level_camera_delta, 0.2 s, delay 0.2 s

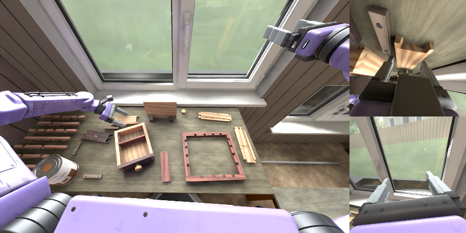R 323 116 410, -23 7 97, 97 -7 23, 94. L -300 560 408, 64 77 5, -8 0 100, 73. Base. Head 3 53. Camera 583, 0 79 61, 100 0 0

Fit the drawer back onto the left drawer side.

R500500500 L501504500500500500460 B500500500
